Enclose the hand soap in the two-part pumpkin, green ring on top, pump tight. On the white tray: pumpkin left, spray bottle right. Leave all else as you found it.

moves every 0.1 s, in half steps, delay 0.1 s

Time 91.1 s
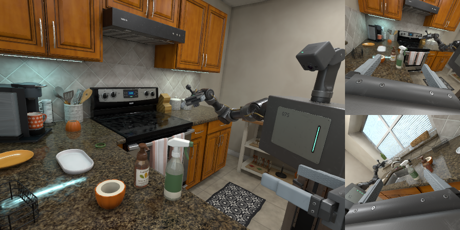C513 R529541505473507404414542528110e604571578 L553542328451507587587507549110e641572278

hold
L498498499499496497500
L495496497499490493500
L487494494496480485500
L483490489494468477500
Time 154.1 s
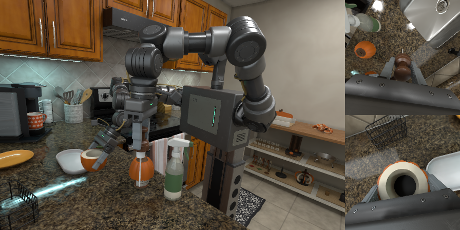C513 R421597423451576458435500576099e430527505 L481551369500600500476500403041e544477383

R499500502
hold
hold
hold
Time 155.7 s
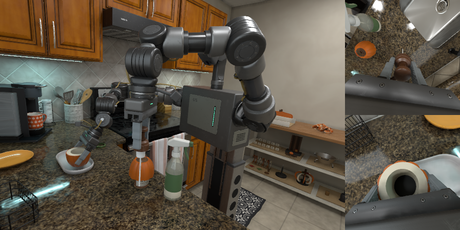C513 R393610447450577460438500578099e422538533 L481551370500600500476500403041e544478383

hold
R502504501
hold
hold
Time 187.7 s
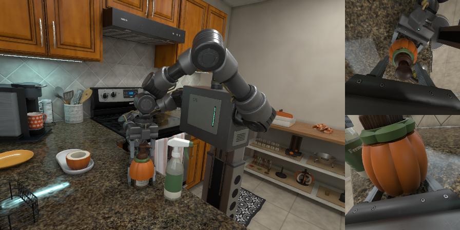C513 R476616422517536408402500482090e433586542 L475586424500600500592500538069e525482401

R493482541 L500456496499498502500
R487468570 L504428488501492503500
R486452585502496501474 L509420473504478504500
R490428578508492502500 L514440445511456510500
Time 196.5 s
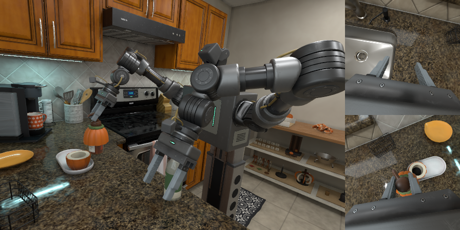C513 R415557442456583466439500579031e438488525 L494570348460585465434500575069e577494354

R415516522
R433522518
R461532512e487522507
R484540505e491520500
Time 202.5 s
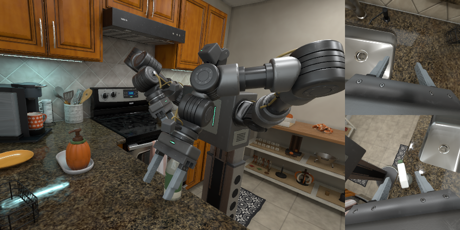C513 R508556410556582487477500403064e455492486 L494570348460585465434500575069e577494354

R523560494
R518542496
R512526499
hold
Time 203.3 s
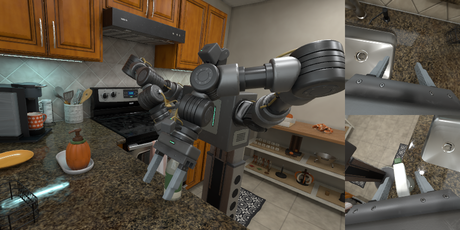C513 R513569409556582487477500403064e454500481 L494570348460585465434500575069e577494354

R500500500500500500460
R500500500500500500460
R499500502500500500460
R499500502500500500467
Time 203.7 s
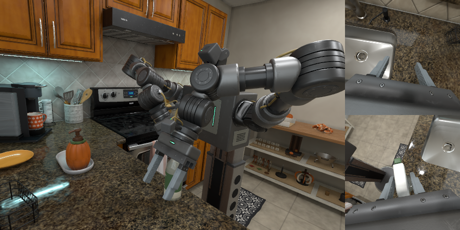C513 R513569409556582487477500403033e454500481 L494570348460585465434500575069e577494354

hold
hold
hold
hold
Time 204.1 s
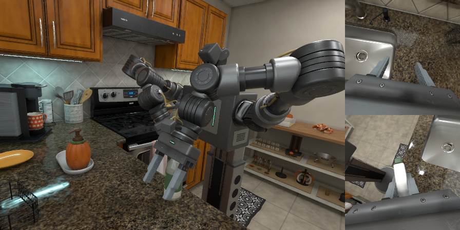C513 R513569409556582487477500403023e454500482 L494570348460585465434500575069e577494354

R500500500
R500496500
R500484500
R495466502500504500500e504476515
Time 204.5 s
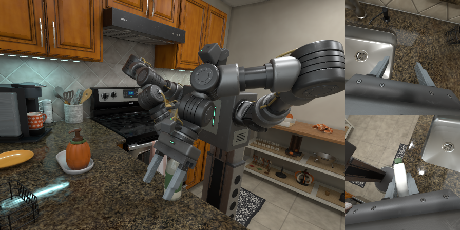C513 R513569409556582487477500403023e454500481 L494570348460585465434500575069e577494354

R473446509498516499500
R447438520500530500500
R417454532500546500500
R398476538500558500500
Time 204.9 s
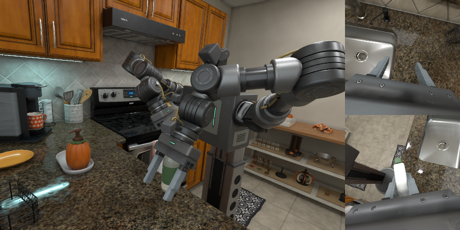C513 R508561410555582481467500406023e452495488 L494570348460585465434499575069e577494354

R391490539500562500500
R391490539500562500500
R392492542500562500500
R394492545500564500500
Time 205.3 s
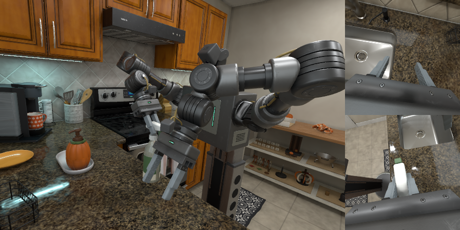C513 R486558417542582461432500427023e440495507 L494570348460585465434500575069e577494354

R395492552500564500500e477494589
R396492555500562500500e486490585
R395492557500562500500e491490580
R397490558502562501500e495492572
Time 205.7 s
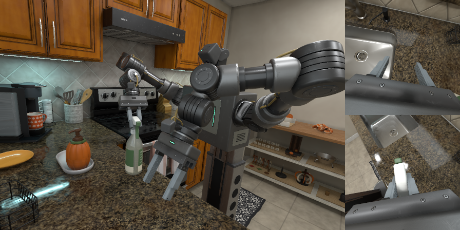C513 R465557427521581446407500464023e434494526 L494570348460585465434500575069e577494354

R399490559502562501500e499492564
R398492560500562500500e503492557
R398492565500562500500e504490554
R402490569500562500500e508490547
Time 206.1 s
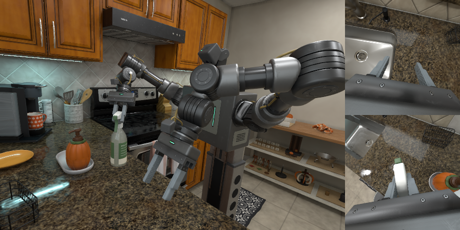C513 R443556439496582442400500507023e433493539 L494570348460585465434500575069e577494354

R408492577502564501500e510488543
R412490581500564500500e512488539
R417490588500564500500e512486538
R425490592500562500500e512488535
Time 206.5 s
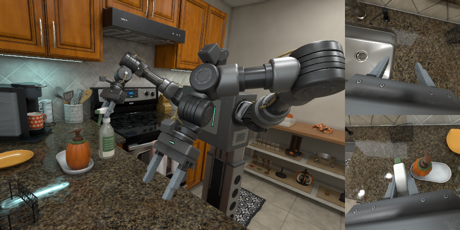C513 R424555453472582449413500549023e435491549 L494570348460585465434500575069e577494354

R430492595502560501500e511488528
R437492589502556501500e510490521
R451492571502546501500e509490513
R466494550500534500500e513484506
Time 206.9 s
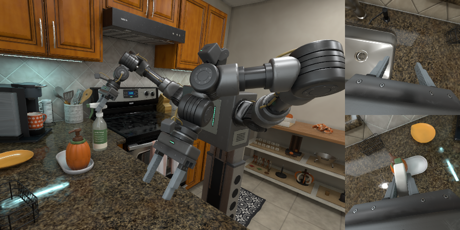C513 R409554472454581465440500580023e437489556 L494570348460585465434500575069e577494354

R478494529500522500500e514480503
R489494517502512501500e512484499
R498494508e507490499
R501496503e503494499
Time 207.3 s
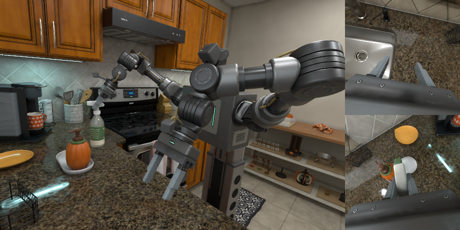C513 R403553479448582474455500590023e439487557 L494570348460585465434500575069e577494354

Re502498501
hold
hold
hold
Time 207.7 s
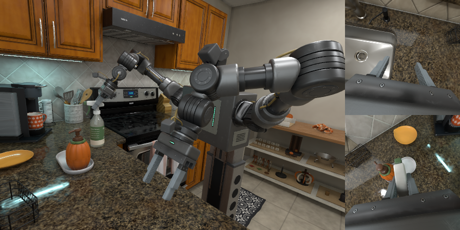C513 R403553480448582475456500590023e439486556 L494570348460585465434500575069e577494354

hold
R504496500
hold
hold
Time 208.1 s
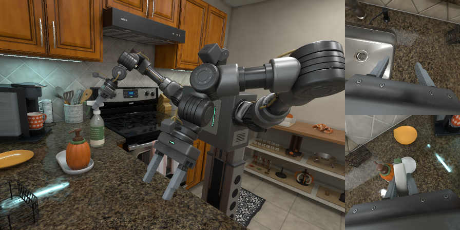C513 R403553480448582475456500590023e439486556 L494570348460585465434500575069e577494354

hold
hold
hold
R488498496
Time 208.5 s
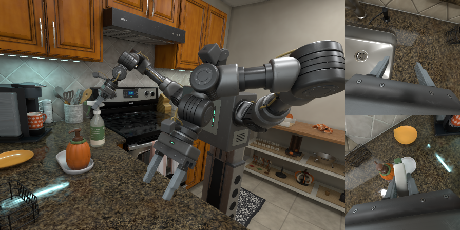C513 R403553479448582475456499590023e439486556 L494570348460585465434500575069e577494354

R469500491
R441506484
R418510476
R403512474e480522465
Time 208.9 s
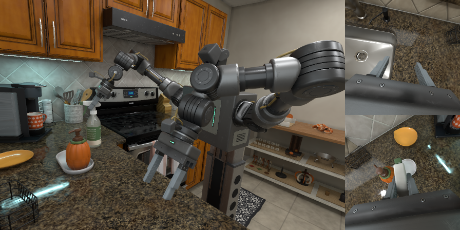C513 R395554477448582475456499590023e436490553 L494570348460585465434500575069e577494354

R402514473e480522459
R414520475e481524461
R434530480e481530466
R461542489e485528481
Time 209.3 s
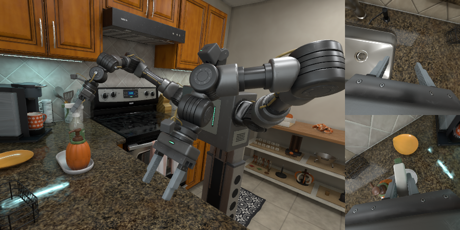C513 R378558472448582475456500590023e433493547 L494570348460585465434500575069e577494354

R484548496
R500536500498500499500
R504522502
hold
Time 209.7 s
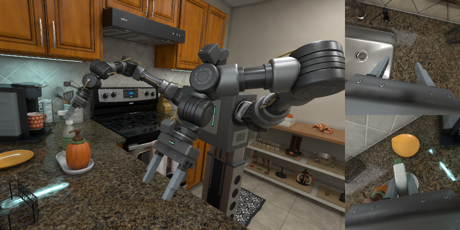C513 R372567470448582475456500590023e431499544 L494570348460585465434500575069e577494354

R504500500
hold
hold
hold
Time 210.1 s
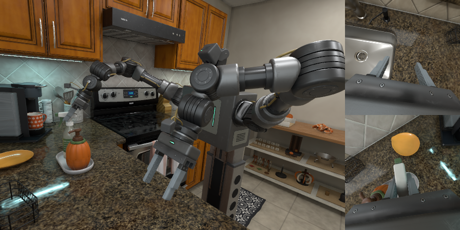C513 R373568470448582474456500590023e430499544 L494570348460585465434500575069e577494354

R502500501500500500540
R502500501500500500540
R500500500500500500540
R500500500500500500540
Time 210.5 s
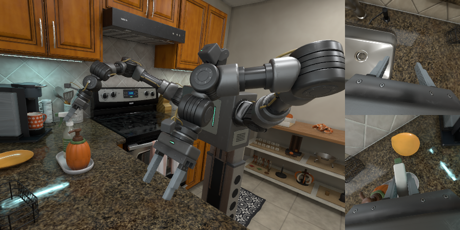C513 R373568470448582474456500590032e430499544 L494570348460585465434500575069e577494354

hold
hold
hold
hold
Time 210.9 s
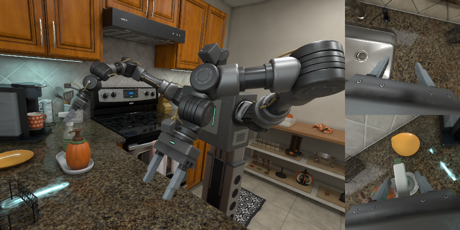C513 R372568470448582474456500590064e430500544 L494570348460585465434500575069e577494354

R502498501
R504488502
R509476505
R518450509
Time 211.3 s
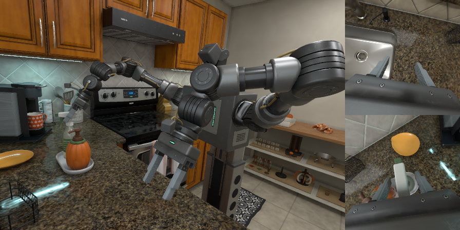C513 R373567470448582475456500590064e430499544 L494570348460585465434500575069e577494354

R525428513
R527408514
R523404512
R514414507
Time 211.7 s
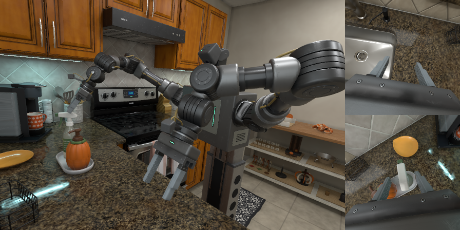C513 R377554473448581474456500590064e434493547 L494570348460585465434500575069e577494354

R508434502
R502458501
R500476500
R500488500
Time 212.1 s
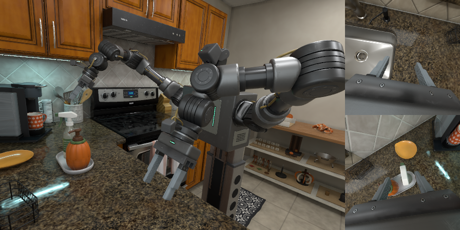C513 R379540474448581474456500590064e438486548 L494570348460585465434500575069e577494354

hold
hold
hold
hold
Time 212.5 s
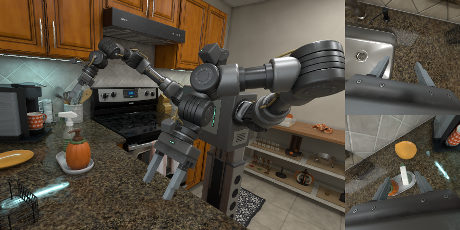C513 R379539474448582474456500590064e438486547 L494570348460585465434500575069e577494354

hold
R497502501
hold
hold
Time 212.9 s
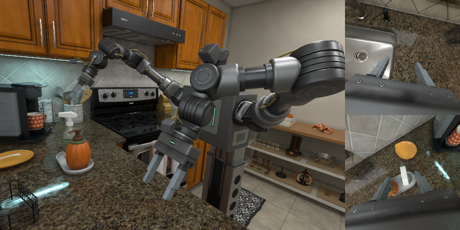C513 R379539474448582475456500590064e438486547 L494570348460585465434500575069e577494354

hold
hold
hold
hold
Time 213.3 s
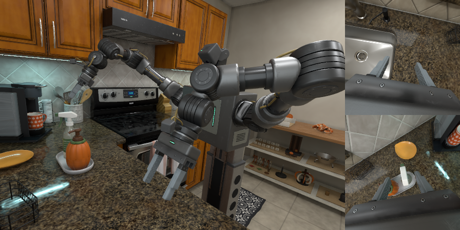C513 R379539474448582475456500590064e438486547 L494570348460585465434500575069e577494354

R500500500
hold
hold
hold
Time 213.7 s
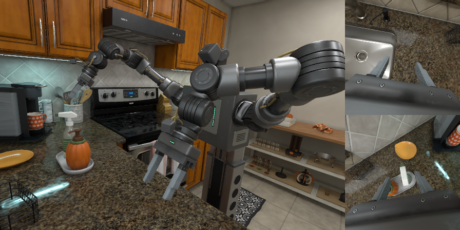C513 R379539474448582475456500590064e438486547 L494570348460585465434500575069e577494354

hold
hold
hold
hold
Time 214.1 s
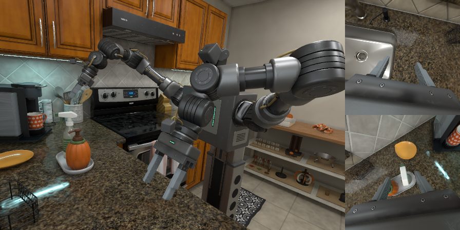C513 R379539474448582475456500590064e438486547 L494570348460585465434500575069e577494354

hold
hold
hold
hold
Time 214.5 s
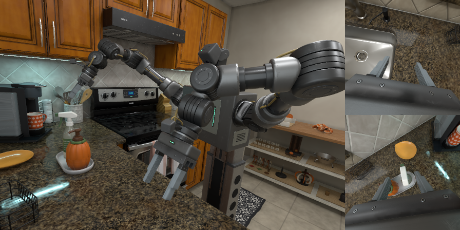C513 R379539474448582475456500590064e438486547 L494570348460585465434500575069e577494354

done
